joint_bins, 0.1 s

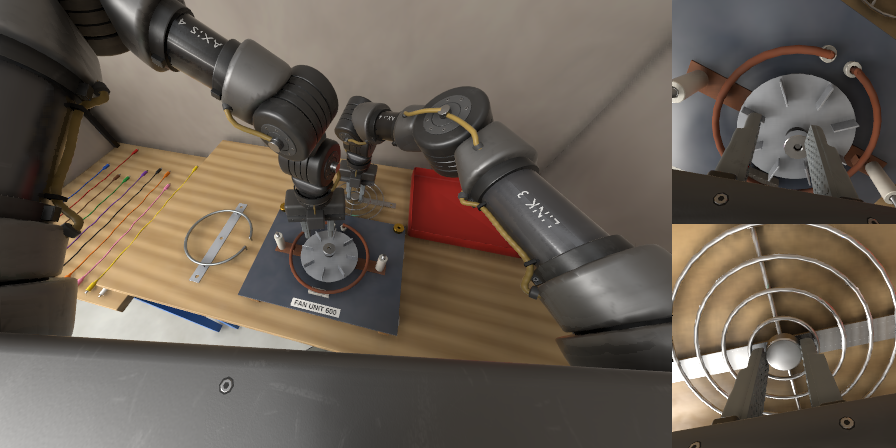R joints 93 -12 -129 44 -62 29 -17, 636 -34 23, 0 0 -100, -18 -98 0, 30. L joints 118 5 -115 122 -57 13 -149, 400 57 152, 1 0 -100, 10 -99 0, 40. Torso joints 749. Base. Head 3 55. Camera 123 4 584, 57 3 -82, 5 -100 0

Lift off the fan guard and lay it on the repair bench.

128 128 127 127 128 129 127 101 128 124 130 129 129 128 127 94 128 128 128 128 128 128
